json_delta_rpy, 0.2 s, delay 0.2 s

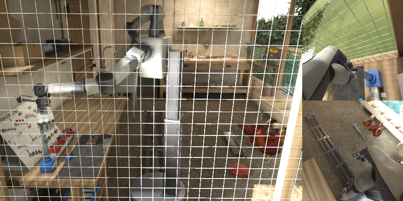R 300 -252 1350, 38 -8 -92, -61 -77 -18, 96, tips 15 -12 123, 21 106 124, 4 106 125, -13 107 122, -28 104 102. L 368 770 1044, 0 0 -100, 65 -76 0, 0, tips 15 -40 124, 17 -51 125, 7 -44 74, -10 -40 65, -22 -39 59. Base. Camera -456 1618 1571, 29 -91 -31, -95 -31 1

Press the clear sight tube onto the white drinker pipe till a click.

{"right": {"position": {"x": -0.8, "y": -3.1, "z": -1.3}, "rotation": {"roll": 0.1, "pitch": 0.0, "yaw": 0.0}}, "left": {"position": {"x": 0.0, "y": 0.1, "z": -10.8}, "thumb": {"thumb_x": -0.2, "thumb_y": -1.0, "thumb_z": -0.9}, "index": {"index_x": 0.4, "index_y": 1.1, "index_z": -0.7}, "middle": {"middle_x": 0.0, "middle_y": -0.1, "middle_z": -1.4}, "ring": {"ring_x": 0.0, "ring_y": -1.0, "ring_z": -0.8}}}
